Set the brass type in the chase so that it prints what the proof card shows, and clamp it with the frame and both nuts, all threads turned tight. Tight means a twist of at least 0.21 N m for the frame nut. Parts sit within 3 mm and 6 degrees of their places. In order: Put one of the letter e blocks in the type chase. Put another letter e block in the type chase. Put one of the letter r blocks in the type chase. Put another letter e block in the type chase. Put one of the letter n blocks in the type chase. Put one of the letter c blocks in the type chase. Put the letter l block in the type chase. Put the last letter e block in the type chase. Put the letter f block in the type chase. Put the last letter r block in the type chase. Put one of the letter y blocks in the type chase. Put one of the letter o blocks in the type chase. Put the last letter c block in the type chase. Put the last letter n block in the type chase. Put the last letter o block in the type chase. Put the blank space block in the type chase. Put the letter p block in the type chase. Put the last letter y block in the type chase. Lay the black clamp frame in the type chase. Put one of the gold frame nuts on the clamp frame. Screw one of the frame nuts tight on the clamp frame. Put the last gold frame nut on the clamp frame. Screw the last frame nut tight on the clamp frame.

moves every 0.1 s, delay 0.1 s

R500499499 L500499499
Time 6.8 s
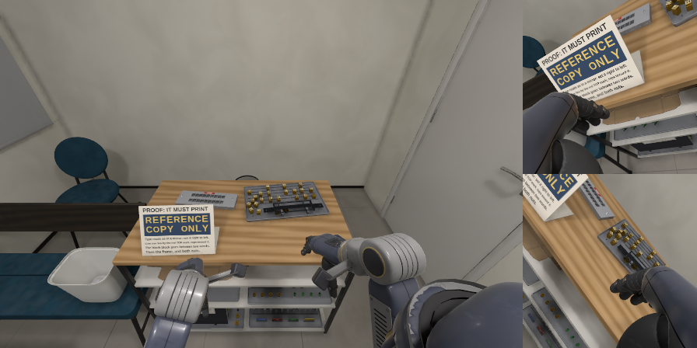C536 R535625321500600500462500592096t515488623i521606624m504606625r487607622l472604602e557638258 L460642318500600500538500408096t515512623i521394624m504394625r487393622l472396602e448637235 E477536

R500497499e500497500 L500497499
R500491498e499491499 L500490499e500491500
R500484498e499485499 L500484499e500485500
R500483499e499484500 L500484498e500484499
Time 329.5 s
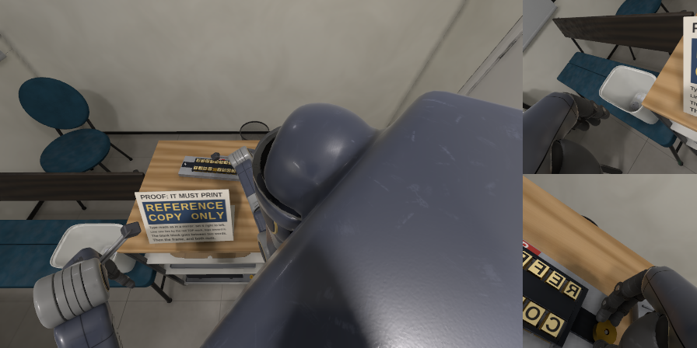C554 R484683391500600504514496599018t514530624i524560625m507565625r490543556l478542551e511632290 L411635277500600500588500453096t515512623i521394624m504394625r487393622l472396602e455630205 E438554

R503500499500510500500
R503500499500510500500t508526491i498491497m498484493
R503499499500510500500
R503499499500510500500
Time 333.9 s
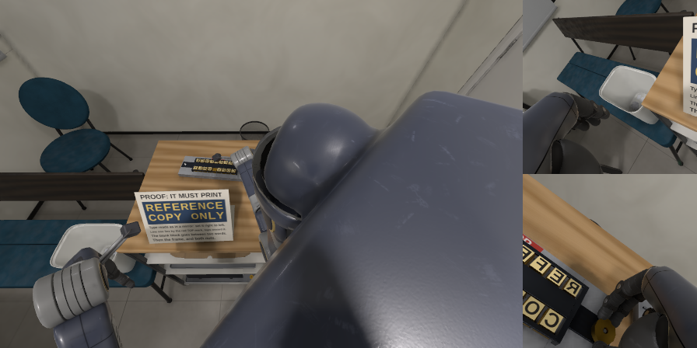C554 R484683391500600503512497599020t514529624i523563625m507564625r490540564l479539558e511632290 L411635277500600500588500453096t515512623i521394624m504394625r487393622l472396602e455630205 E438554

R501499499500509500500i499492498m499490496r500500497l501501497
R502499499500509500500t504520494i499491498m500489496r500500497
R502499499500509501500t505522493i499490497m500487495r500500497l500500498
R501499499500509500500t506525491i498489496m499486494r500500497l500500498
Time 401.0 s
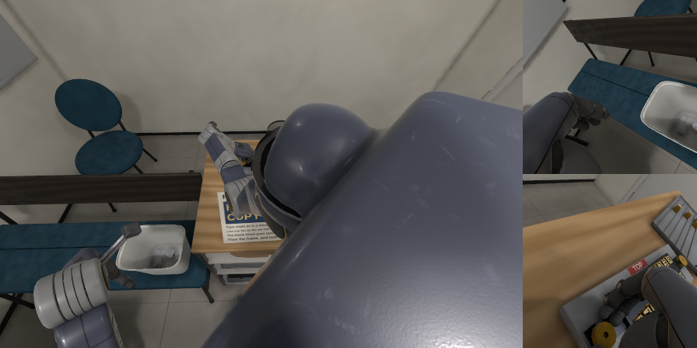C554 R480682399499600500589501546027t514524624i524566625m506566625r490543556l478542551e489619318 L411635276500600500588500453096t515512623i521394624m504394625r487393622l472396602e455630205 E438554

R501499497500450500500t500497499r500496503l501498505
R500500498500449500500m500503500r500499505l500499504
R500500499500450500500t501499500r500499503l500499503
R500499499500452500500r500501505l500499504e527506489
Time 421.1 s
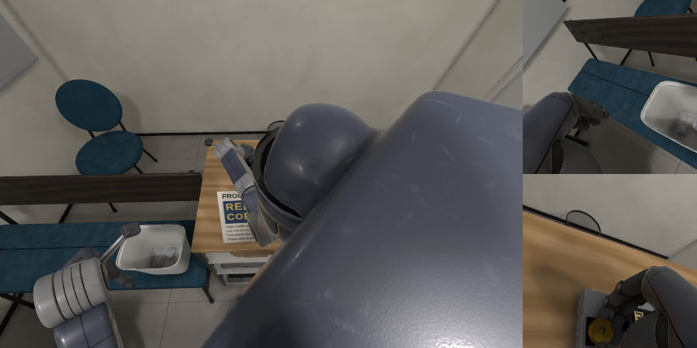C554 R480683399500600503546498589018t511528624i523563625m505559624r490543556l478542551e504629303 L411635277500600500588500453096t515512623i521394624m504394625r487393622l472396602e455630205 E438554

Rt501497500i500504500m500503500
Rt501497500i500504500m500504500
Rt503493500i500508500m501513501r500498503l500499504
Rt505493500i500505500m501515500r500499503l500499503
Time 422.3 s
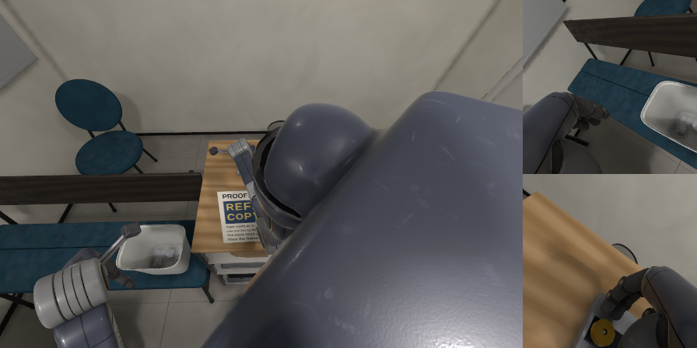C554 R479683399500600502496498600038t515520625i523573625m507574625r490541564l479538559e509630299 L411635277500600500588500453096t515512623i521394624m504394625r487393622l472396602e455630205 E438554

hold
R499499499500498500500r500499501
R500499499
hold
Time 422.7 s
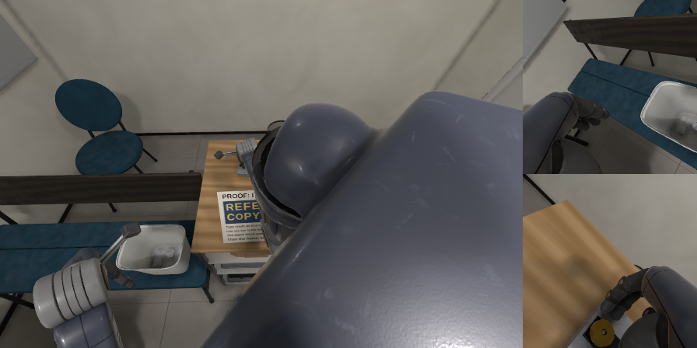C554 R479683399500600503481497598038t515520625i523573625m507574625r490540566l479539560e512631299 L411635277500600500588500453096t515512623i521394624m504394625r487393622l472396602e455630205 E438554

hold
hold
R501500498
hold
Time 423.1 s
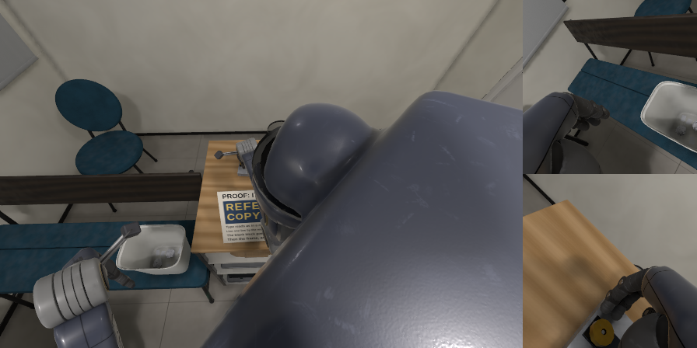C554 R479683399500600503481497598038t515520625i523573625m507574625r490540566l479539560e512631299 L411635277500600500588500453096t515512623i521394624m504394625r487393622l472396602e455630205 E438554

hold
hold
Rt500506499i500496500m500495500
hold
R500499498500504500500i500496500m500495500
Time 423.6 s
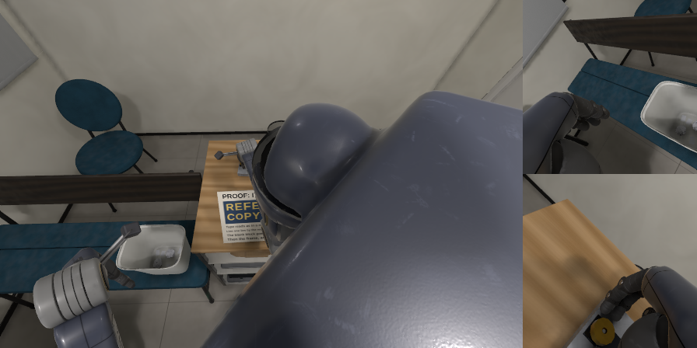C554 R479683399500600503481497598031t515524624i523570625m507570625r490540566l479539560e512631298 L411635277500600500588500453096t515512623i521394624m504394625r487393622l472396602e455630205 E438554

R500499498500507500500t500503500i500496500m500495500
R500499499500509500500t500503500i500496500m500495500
R500499499500509501500i500496500m500495500
R500499499500509501500t500499500i500496500m500495500
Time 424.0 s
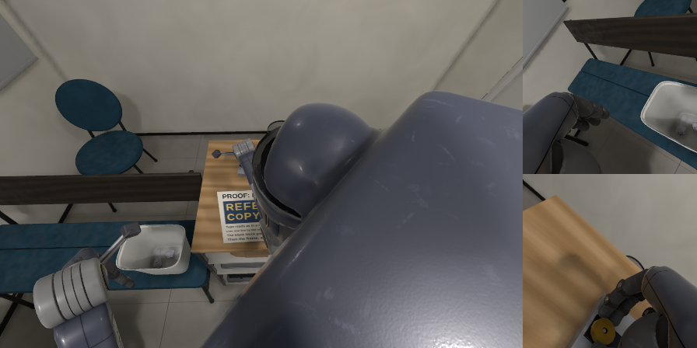C554 R479683399500600503492497600024t515527624i523566625m507565625r490540566l479539560e512631298 L411635277500600500588500453096t515512623i521394624m504394625r487393622l472396602e455630205 E438554

R500499499500509500500i500496500m499500500
R500499498500509500500t501506499i500498499m500497498
R500499498500509500500t502517496i499495498m499493497r500500498l500500498
R501499499500509500500t502519495i499492497m500490496r500500497
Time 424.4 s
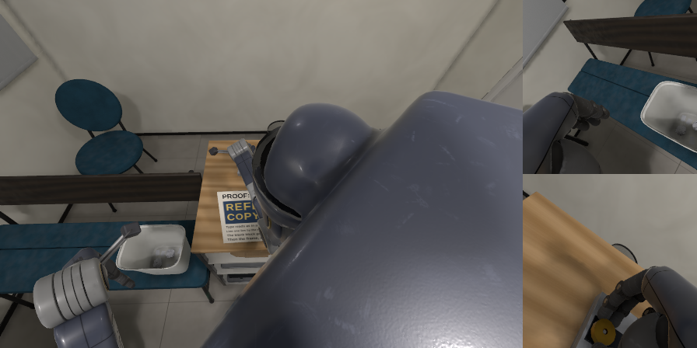C554 R479683399500600503506497600022t515527624i524564625m506564625r490540566l479539560e511631299 L411635277500600500588500453096t515512623i521394624m504394625r487393622l472396602e455630205 E438554

R501499499500509500500r500500497l501500497
R501499499501509500500t503519494i499491498m499488495r500500497
R500499499501509500500t504520493i498491497r500500497l501501498
R500499500500509500500t505522493i498490497m499489496r500500497l501500498
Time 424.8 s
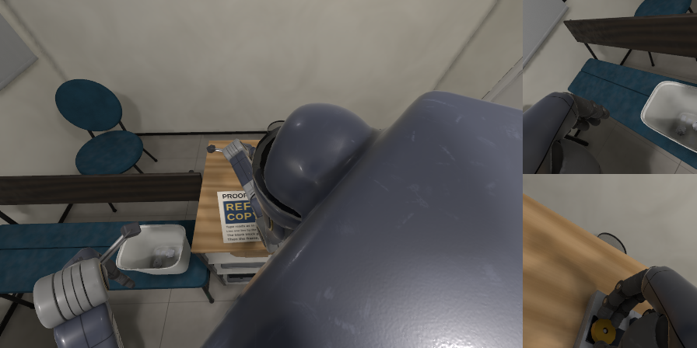C554 R479683399500600503520497598019t513529624i524563625m506562625r490540562l479539556e509630300 L411635277500600500588500453096t515512623i521394624m504394625r487393622l472396602e455630205 E438554

R501499500500509500500t506524492i498489496m500488495r500500497l500500498
Rt507524491m500489495l500500498
Rt507525491r500501497l500500498
Rt508525491l500501498
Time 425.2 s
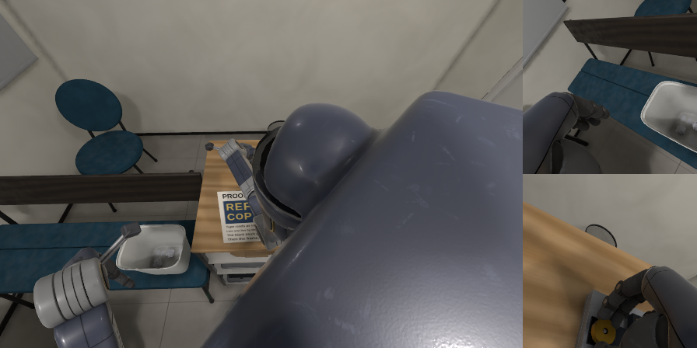C554 R479683399500600503529497596018t512529624i524562624m506562625r490540559l479540554e508630301 L411635277500600500588500453096t515512623i521394624m504394625r487393622l472396602e455630205 E438554

hold
R500499499500501501500
R500499499500505501500r500501499l500501499
R500499499500508500500
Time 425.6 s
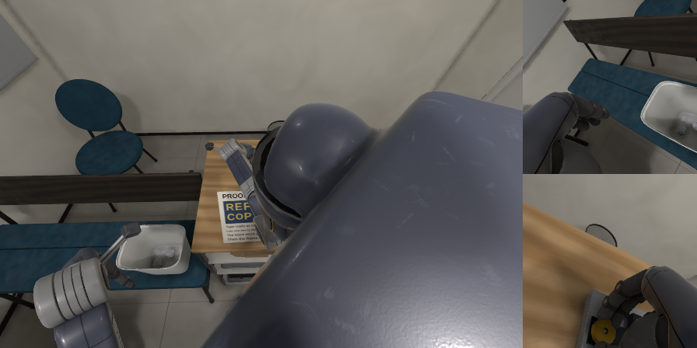C554 R479683399500600503530497595018t512529624i524562625m506562625r490541557l478541552e508630301 L411635277500600500588500453096t515512623i521394624m504394625r487393622l472396602e455630205 E438554

R501499499500509500500
R501499499500509500500t510525491r499502499
R501499499500510500500
R500499500500510500500
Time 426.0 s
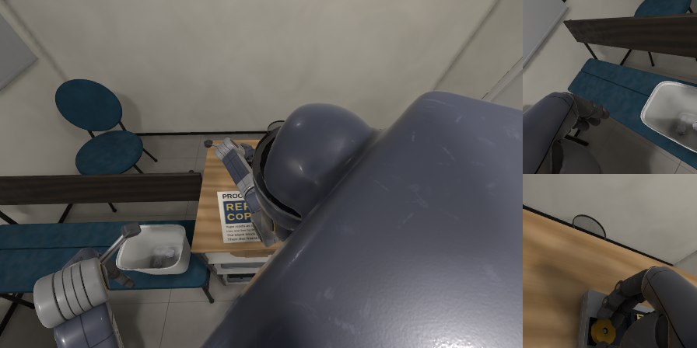C554 R479683399500600503544497590018t511529623i524562624m506562625r490543556l478542551e506629304 L411635277500600500588500453096t515512623i521394624m504394625r487393622l472396602e455630205 E438554

R500499500500510501500t512525491
R500499499501509501500
R500499499501509500500
R500499500500509500500t514525491m499488495
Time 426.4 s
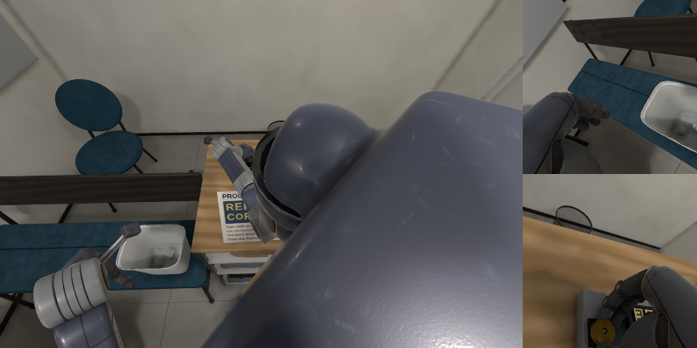C554 R479683399500600504554497584018t510530623i524562624m506562624r489543556l478542551e505628305 L411635277500600500588500453096t515512623i521394624m504394625r487393622l472396602e455630205 E438554

R499499500500506501500
Rt515525490i497489496m500491496
hold
hold
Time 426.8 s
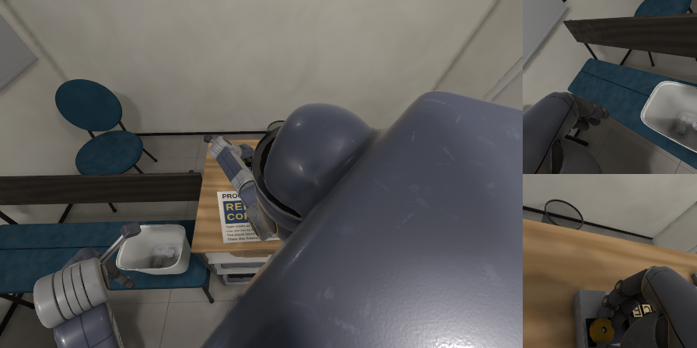C554 R479683399500600503560497580017t511530623i525563625m506560624r489543556l478542551e503628307 L411635277500600500588500453096t515512623i521394624m504394625r487393622l472396602e455630205 E438554

Rt508513496i498493498m500496498
Rt499500500i500499500m499500500
Rt499499500i500501500m500501500
Rt500498500i500503500m500502500
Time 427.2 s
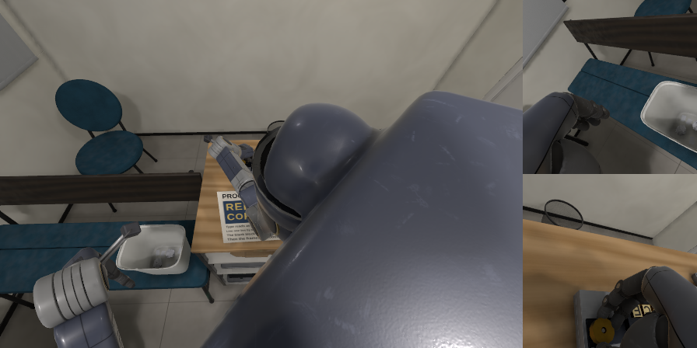C554 R479683399500600503560497580019t509528623i525564625m505561624r489543556l478542551e503628307 L411635277500600500588500453096t515512623i521394624m504394625r487393622l472396602e455630205 E438554

R499499500500500500500t501497500i500504500m500504500
Rt503493500i500508500m500510500r500499502l500499501
Rt505493501i500506501m501511501r501496503l500500503
Rt505495501m501508501r500499505l500499504
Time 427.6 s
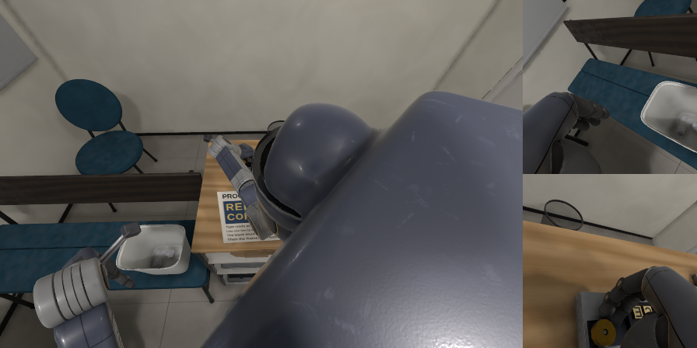C554 R479683399500600503560497580031t511523623i525570625m505568624r490542557l478541552e503628307 L411635277500600500588500453096t515512623i521394624m504394625r487393622l472396602e455630205 E438554

Rt503498501i499501500m501503501r500499503l501497504
Ri499501500r500501505l501498504
R501499498500491500500t501501500m500501501l501499504
R501498498500476499500r500501503
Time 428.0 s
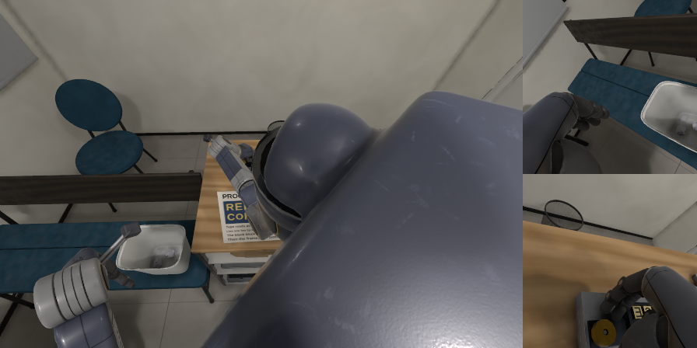C554 R479683399500600503559497581038t514520624i524573625m506573625r490541562l478539557e503628307 L411635277500600500588500453096t515512623i521394624m504394625r487393622l472396602e455630205 E438554

R501498498500465499500r500500502
R500498499500461499500
R500498499500461499500m500499500r500499501e515503489
R501498499500462499500r500499501
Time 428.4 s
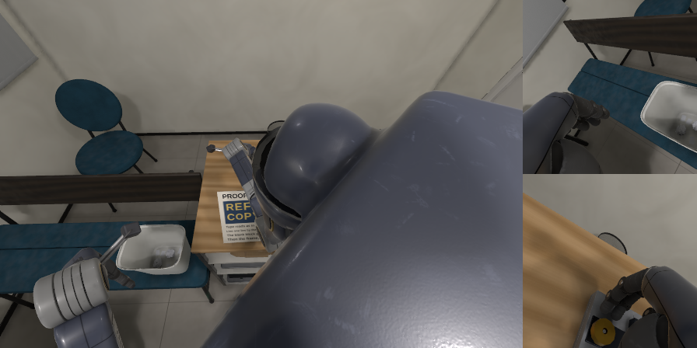C554 R479683399500600502503498600038t515520624i524573625m506574626r490541565l479539559e511630299 L411635277500600500588500453096t515512623i521394624m504394625r487393622l472396602e455630205 E438554

R501499499501462500500
R500501499501461500500
R500500499501470499500
R501499499500485500500
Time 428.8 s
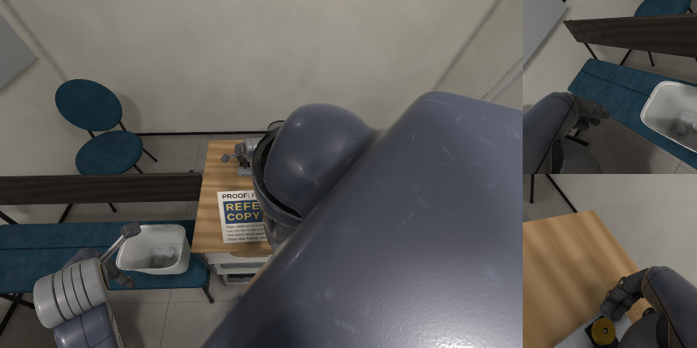C554 R479683399500600503455497589038t515520624i524573625m506573626r490540566l479539559e514630300 L411635277500600500588500453096t515512623i521394624m504394625r487393622l472396602e455630205 E438554

R501499499
hold
hold
Rt500505500i500495500m500494500
R500499498500501500500
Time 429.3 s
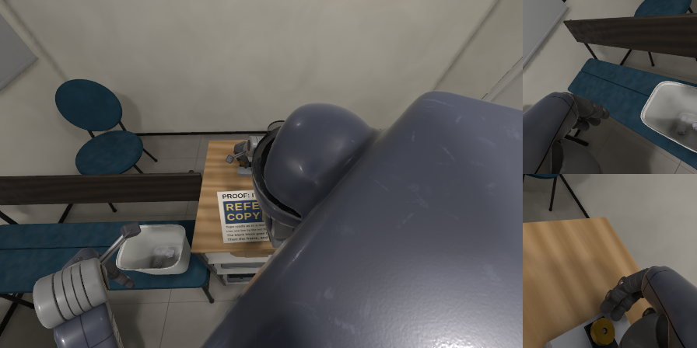C554 R479683399500600503448497585036t515521624i524572626m506572626r490540566l479539559e514630301 L411635277500600500588500453096t515512623i521394624m504394625r487393622l472396602e455630205 E438554

R500499499500504500500i500494500m500494500
R500499499501508500500t500504500i500494500m500494499
R500499498501509500500t500504500i500495500m500494500
R500499498500509500500t500504500i500494500m500494500
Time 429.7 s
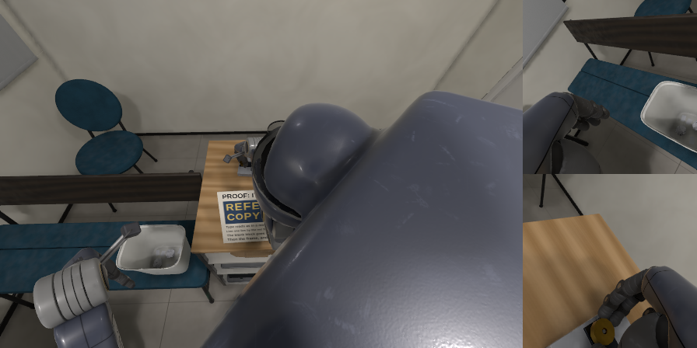C554 R479683399500600503457497590024t515526624i524565626m506564626r490540566l479539559e514630300 L411635277500600500588500453096t515512623i521394624m504394625r487393622l472396602e455630205 E438554

R501499499500509500500t501505499i500497499m500497499
R500500499500509500500t502515496i499493498m500492496r500500498l500501498
R500500498500509500500t503521493i498491496m499490494r500500497l501500497
R500499498500509500500i498492497m499490495r500500497l501500497
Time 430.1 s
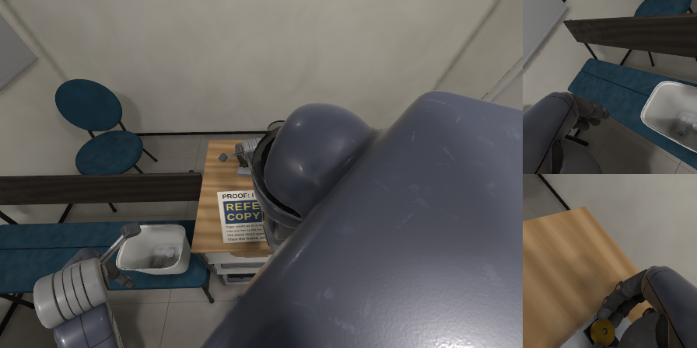C554 R479683399500600503470497595021t514528624i524562625m507564626r490540564l479539558e513631299 L411635277500600500588500453096t515512623i521394624m504394625r487393622l472396602e455630205 E438554

R500499499500509500500t504522493i498490497m499487495r500500497l501501498
R501499499500509501500t504522493i498489497r500500497l501500498
R501499499500509501500t505525491i498488496m500486494r500500497l500500498
R501499499500509500500t504522493i499490497m500487495r500500497l500500498
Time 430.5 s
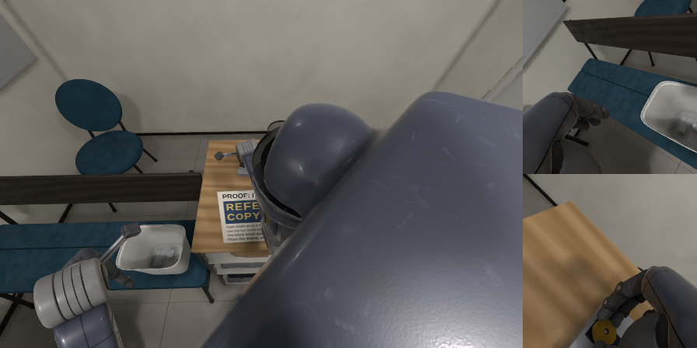C554 R479683399500600503483497598019t514529624i523561625m506563625r490540561l479540555e512631298 L411635277500600500588500453096t515512623i521394624m504394625r487393622l472396602e455630205 E438554

R501499499500509500500t504525492i498489497m499485494l500500498
R502499499500509500500t505527490i498488496m499484493r500501497l500501498
R502500499500506500500t506529489m499483492l500501498
hold
